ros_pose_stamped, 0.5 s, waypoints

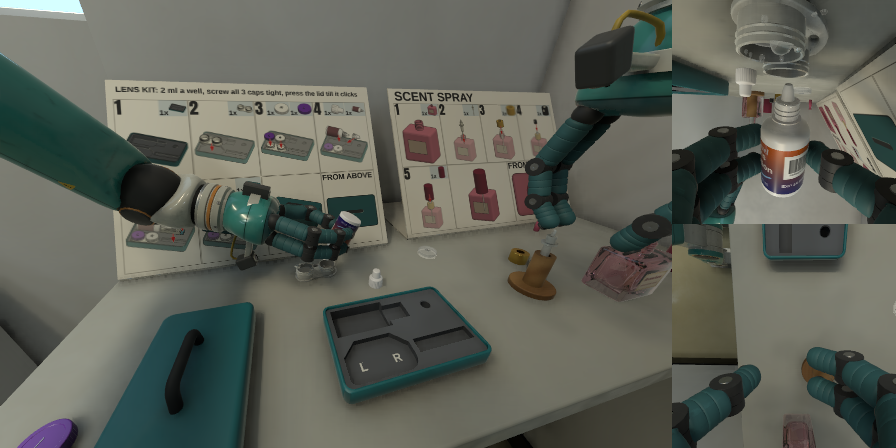R 313 -289 131, -1 0 -100, 100 6 -1, 32, tips 0 -25 145, 12 24 147, -12 24 147. L 467 -95 66, -13 -95 -27, 99 -14 0, 26, tips 0 22 145, 12 -21 146, -12 -21 147. Base. Head -14 26. Camera 194 -23 216, 87 -22 -44, -25 -97 0
right_pose: {position: {x: 0.3132, y: -0.2885, z: 0.1306}, orientation: {x: -0.687, y: -0.726, z: 0.002, w: 0.003}}
right_gripper: {position: 0.0320}
right_thumb: {thumb_x: 0.0000, thumb_y: -0.0251, thumb_z: 0.1455}
right_index: {index_x: 0.0115, index_y: 0.0240, index_z: 0.1467}
right_middle: {middle_x: -0.0115, middle_y: 0.0240, middle_z: 0.1467}
left_pose: {position: {x: 0.4672, y: -0.0950, z: 0.0664}, orientation: {x: 0.602, y: 0.524, z: -0.454, w: 0.395}}
left_gripper: {position: 0.0257}
left_thumb: {thumb_x: 0.0000, thumb_y: 0.0217, thumb_z: 0.1452}
left_index: {index_x: 0.0115, index_y: -0.0209, index_z: 0.1464}
left_middle: {middle_x: -0.0115, middle_y: -0.0212, middle_z: 0.1468}
base: {forward: 0.0000, left: 0.0000, turn_left: 0.000}
head: {pan: -0.249, tilt: 0.450}

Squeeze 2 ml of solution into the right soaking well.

right_gripper: {position: 0.0322}
right_thumb: {thumb_x: 0.0000, thumb_y: -0.0259, thumb_z: 0.1455}
right_index: {index_x: 0.0115, index_y: 0.0241, index_z: 0.1467}
right_middle: {middle_x: -0.0115, middle_y: 0.0237, middle_z: 0.1465}
left_gripper: {position: 0.0112}
left_thumb: {thumb_x: 0.0000, thumb_y: 0.0091, thumb_z: 0.1412}
left_index: {index_x: 0.0115, index_y: -0.0102, index_z: 0.1427}
left_middle: {middle_x: -0.0115, middle_y: -0.0120, middle_z: 0.1443}
head: {pan: -0.249, tilt: 0.448}
